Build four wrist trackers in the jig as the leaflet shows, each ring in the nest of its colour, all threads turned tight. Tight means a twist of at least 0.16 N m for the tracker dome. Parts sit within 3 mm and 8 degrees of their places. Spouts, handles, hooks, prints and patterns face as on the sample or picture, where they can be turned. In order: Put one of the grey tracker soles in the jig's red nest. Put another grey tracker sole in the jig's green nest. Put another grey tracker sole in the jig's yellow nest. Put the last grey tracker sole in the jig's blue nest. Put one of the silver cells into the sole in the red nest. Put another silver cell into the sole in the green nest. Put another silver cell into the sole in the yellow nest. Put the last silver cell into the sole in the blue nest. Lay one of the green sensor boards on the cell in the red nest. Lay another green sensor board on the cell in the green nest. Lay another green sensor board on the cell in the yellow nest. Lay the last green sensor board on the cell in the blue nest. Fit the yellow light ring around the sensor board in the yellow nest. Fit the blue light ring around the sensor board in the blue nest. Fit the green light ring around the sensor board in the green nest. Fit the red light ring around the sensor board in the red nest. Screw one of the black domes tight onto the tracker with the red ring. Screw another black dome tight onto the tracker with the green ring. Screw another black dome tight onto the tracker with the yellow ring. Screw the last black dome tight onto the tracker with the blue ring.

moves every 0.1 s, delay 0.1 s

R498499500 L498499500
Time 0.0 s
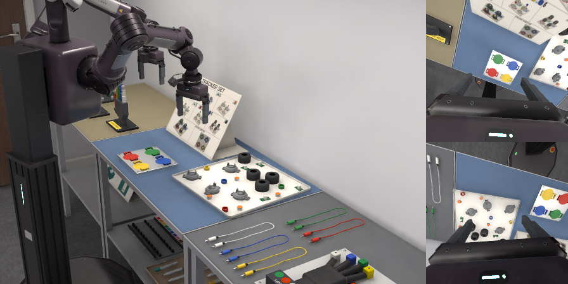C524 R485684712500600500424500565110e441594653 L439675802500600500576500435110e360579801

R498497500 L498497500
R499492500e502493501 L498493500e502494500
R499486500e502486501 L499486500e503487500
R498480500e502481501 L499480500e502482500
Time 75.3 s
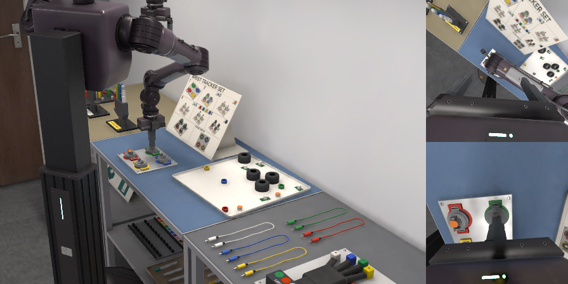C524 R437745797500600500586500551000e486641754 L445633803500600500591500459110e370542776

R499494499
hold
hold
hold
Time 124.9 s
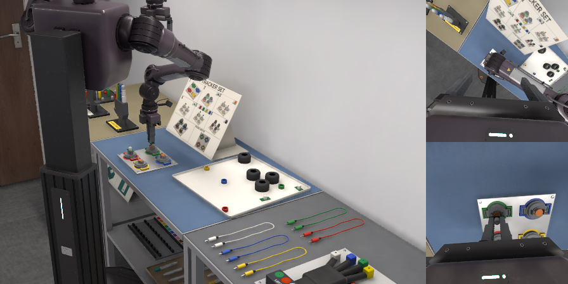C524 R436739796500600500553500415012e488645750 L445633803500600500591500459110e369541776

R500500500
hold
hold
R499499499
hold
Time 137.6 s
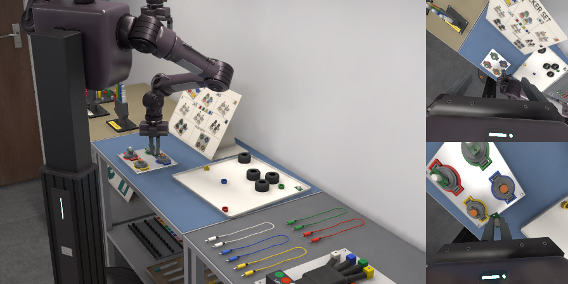C524 R442737758499600500600501499012e507647722 L445633803500600500591500459110e369541776

R465504507500489500500
R478507504500493500500
R490507501
R496504500501499500500
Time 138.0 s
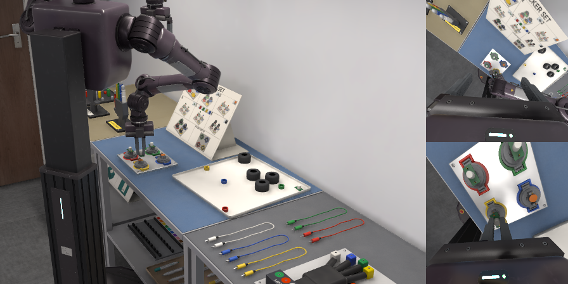C524 R429739761500600499599500514012e496653733 L445633803500600500591500459110e369541776

R499501499
hold
hold
hold
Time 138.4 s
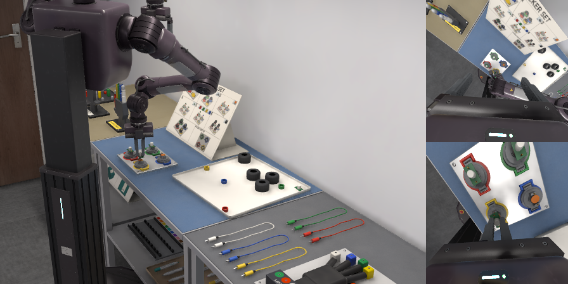C524 R429740761500600500599500515012e496653733 L445633803500600500591500459110e369541776

hold
hold
hold
hold
hold
R499500500
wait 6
R499504499500499500500
R499508499
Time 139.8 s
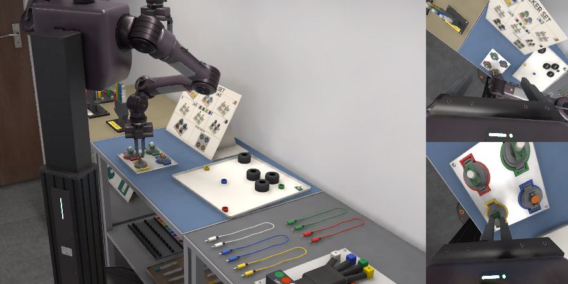C524 R429740761500600500599500515012e496653733 L445633803500600500591500459110e369541776

R500508499
R499506500
hold
R499501500
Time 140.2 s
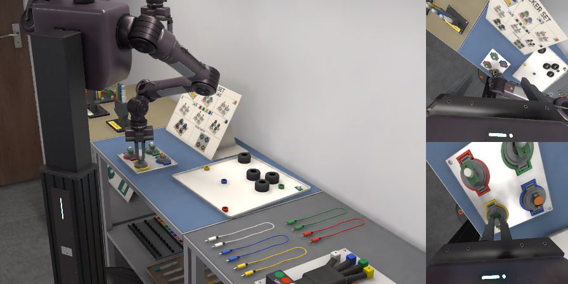C524 R429744761500600500599500516012e495654733 L445633803500600500591500459110e369541776

hold
hold
R499500499500500500510
hold
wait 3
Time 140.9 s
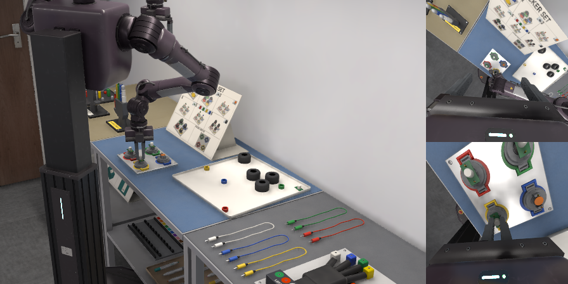C524 R429744761500600500599500516022e495654733 L445633803500600500591500459110e369541776

hold
hold
hold
R499495500
R499491500
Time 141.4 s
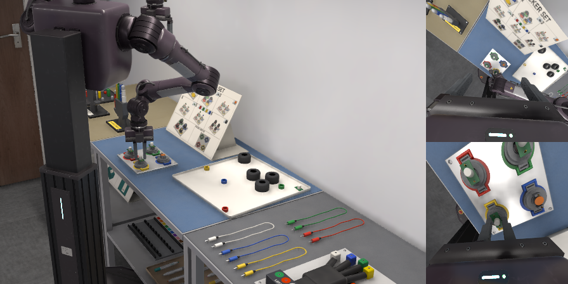C524 R429744761500600500599500516022e495654733 L445633803500600500591500459110e369541776

R499487500e502493506
R500484499e503489510
R499486499e503489511
R499491499e502492509
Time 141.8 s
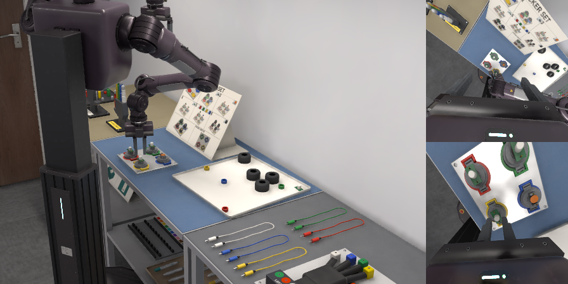C524 R429738761500600500599500515022e496651735 L445633803500600500591500459110e369541776

hold
hold
hold
B498496503
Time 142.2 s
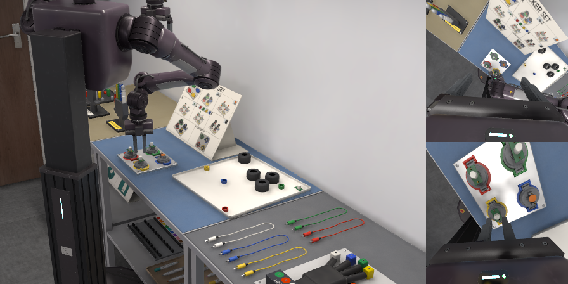C524 R429737761500600500599500515022e497649737 L445633803500600500591500459110e369541776

B494485510
B490472519
B487465524
B487466523
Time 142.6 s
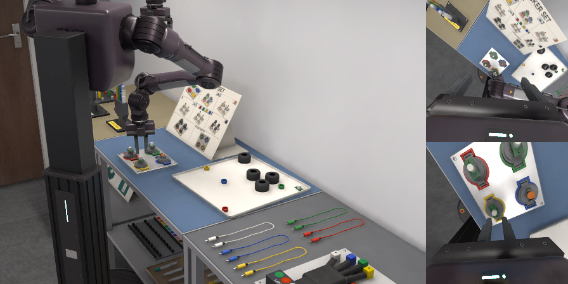C524 R432737757500600500598500519022e500649736 L446633800500600499593500463110e372541771

B490476515
hold
hold
hold
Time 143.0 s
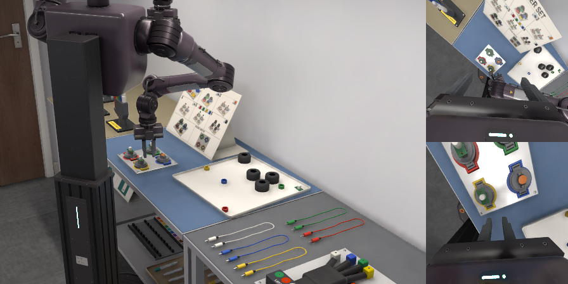C524 R439737750499600501597501523022e507649733 L452632793499600500594501466110e377541762

hold
hold
hold
hold
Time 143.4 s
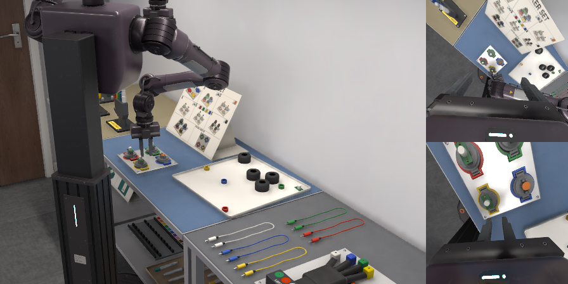C524 R437737752500600500597500523022e506649734 L449633795500600500594500467110e376541762

hold
hold
hold
R506499500500504500500
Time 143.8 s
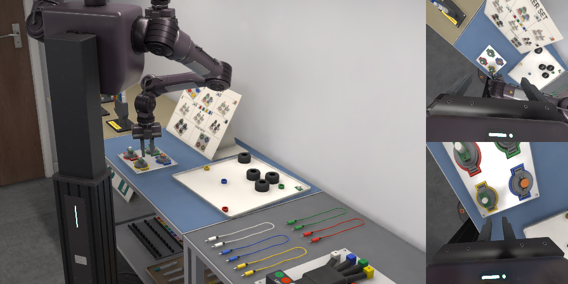C524 R438737751500600500597500523022e507649733 L450633795500600500594500466110e377541762

R517499498500508500500
R531500498500515500500
R543500500500522500500
R550499500500526500500
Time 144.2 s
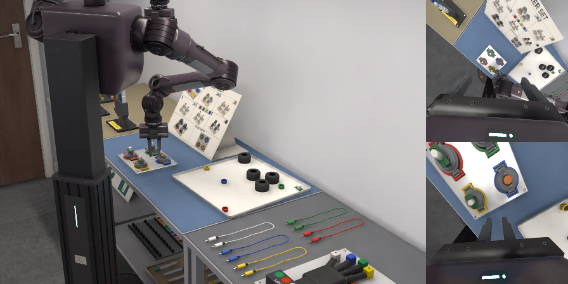C524 R447737752500600500600500506022e512647728 L450633795500600500594500466110e376541762

R552499500500527500500
R553500500500527500500
R553500500500527500500 L498499499
R553499499500527500500
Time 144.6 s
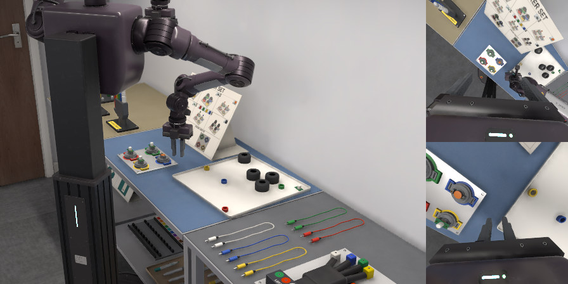C524 R471737752500600500594500465022e525640712 L450633795500600500594500466110e376541762

R553499498500528499500
R554500497500528499500
R553500495500528500500
R552499492500528500500
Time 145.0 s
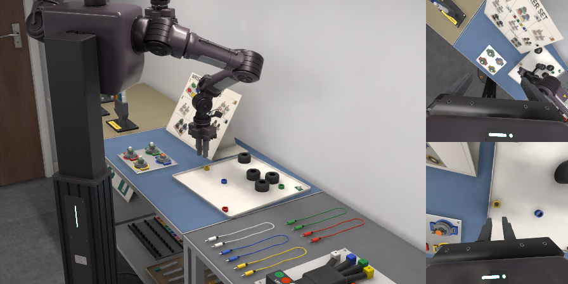C524 R495737751500600500571500430022e531632699 L450632794500600500594500466110e376541762

R552499490500528500500
R552499488500528500500
R551499486500528499500
R551499484500528499500
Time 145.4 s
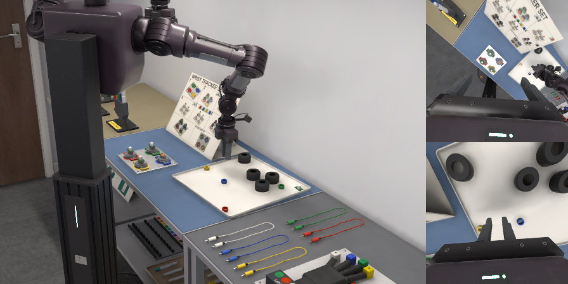C524 R521737746500600500530500405022e534623687 L450633794500600500594500466110e376541762

R550499481500528500500
R549499479500528500500
R548499478500527499500
R547499475500527499500
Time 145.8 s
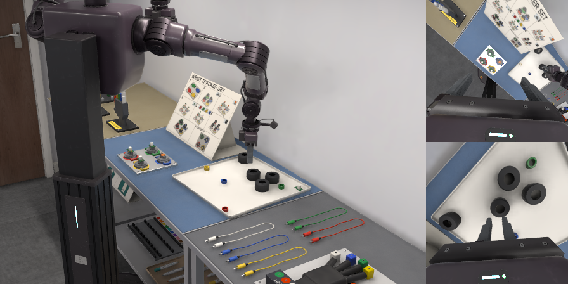C524 R544737737500600500488500401022e534619681 L450633794500600500594500466110e376541762

R547498474500528500500
R547499473500527500500
R546499474500527500500
R545500474500527500500
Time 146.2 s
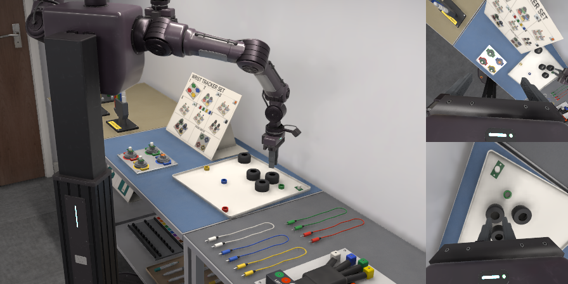C524 R562737727499600500453500412022e534618679 L450632794500600500594500466110e376541762

R544501475500526499500e501507511
R538503478500522499500
R531504483500518499500
R517507488500511500500
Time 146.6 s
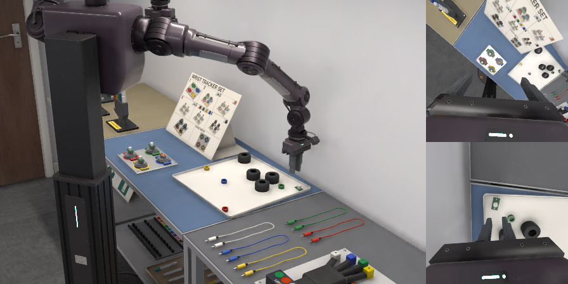C524 R581738717499600500424500435022e534620682 L450632794500600500594500466110e376541762

R507507494500505500500
hold
R499500499
R499499499500500499500
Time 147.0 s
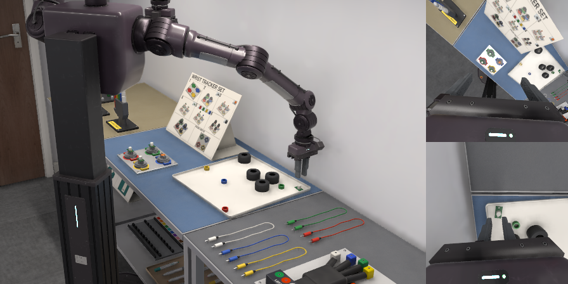C524 R585741715499600500419499441022e533624685 L450633795500600500594500466110e376541762

hold
hold
hold
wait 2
R497498499
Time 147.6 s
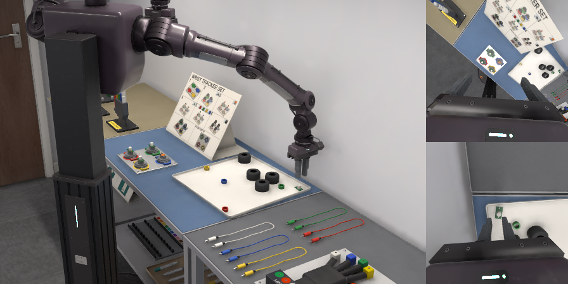C524 R585741715500600500419500441022e533624685 L450633794500600500594500466110e376541762

hold
R498498499
hold
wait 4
R497505498
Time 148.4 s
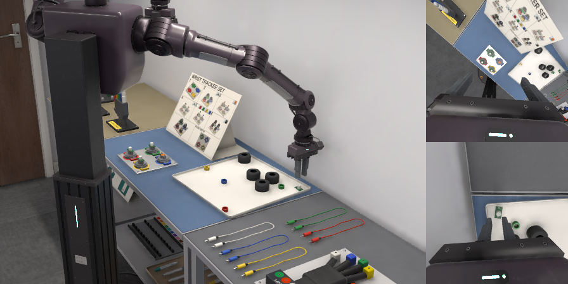C524 R585741715500600500419500441022e533624685 L450633794500600500594500466110e376541762

R495513497
R495521498
R498524499
R498519499
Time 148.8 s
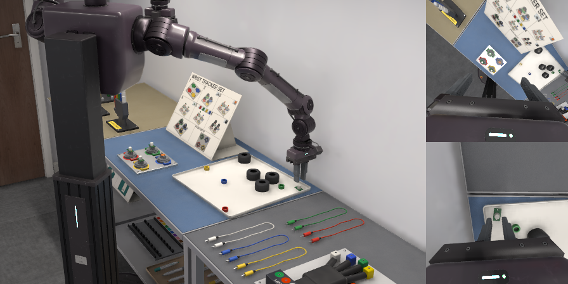C524 R584747714500600500419500441022e532628687 L450632794500600500594500466110e376541762

R499510499
R498503499
hold
hold
